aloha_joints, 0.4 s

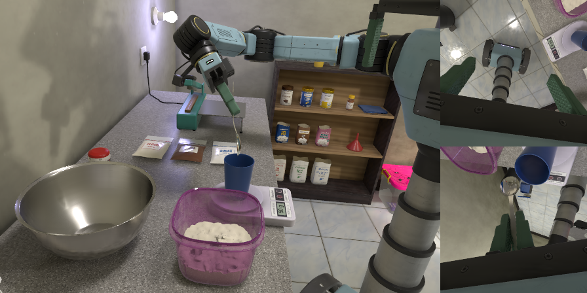R joints 83 62 -74 77 129 -91 55, 474 -317 1167, -8 71 -70, -62 -59 -52, 9. L joints 127 9 -98 75 -54 98 -114, 422 2 1321, 0 0 -100, 0 -100 0, 110. Torso joints 379. Camera 968 198 1405, -60 -68 -43, -76 64 5
[2.223, 0.153, -1.715, 1.301, -0.940, 1.710, -1.996, 1.00, 1.457, 1.077, -1.284, 1.345, 2.258, -1.587, 0.966, 0.09, 0.379]

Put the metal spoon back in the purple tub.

[2.220, 0.155, -1.716, 1.309, -0.942, 1.704, -1.992, 1.00, 1.514, 0.962, -1.312, 1.328, 2.109, -1.598, 0.799, 0.00, 0.382]
